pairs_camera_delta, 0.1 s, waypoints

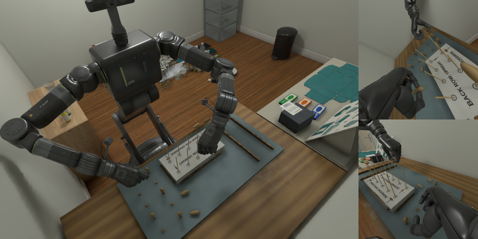R -157 219 887, 40 19 90, 83 34 -44, 19, tips 16 23 106, 17 70 107, 6 44 74, -10 40 66, -21 39 59. L 126 134 876, 20 75 63, 75 -53 39, 3, tips 18 -33 106, 19 -59 108, 6 -44 63, -10 -41 57, -21 -40 51. Base. Camera 878, -10 -68 -72

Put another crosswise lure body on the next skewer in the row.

R: position x=+0 y=+0 z=+0 rotation rx=-0.1 ry=+0.0 rz=+0.0 grip=+1 thumb thumb_x=+0 thumb_y=+0 thumb_z=+0 index index_x=+0 index_y=+1 index_z=+1 middle middle_x=+0 middle_y=+0 middle_z=+0 ring ring_x=+0 ring_y=+0 ring_z=+1 little little_x=+0 little_y=+0 little_z=+0 | L: position x=-14 y=-40 z=-24 rotation rx=-1.7 ry=-12.6 rz=-13.4 grip=-3 thumb thumb_x=+0 thumb_y=-5 thumb_z=-2 index index_x=+1 index_y=+7 index_z=-3 middle middle_x=+0 middle_y=-1 middle_z=-1 ring ring_x=+0 ring_y=-2 ring_z=-1 little little_x=+0 little_y=+0 little_z=+0 | base forward=+0 left=+0 turn_left=+0.0
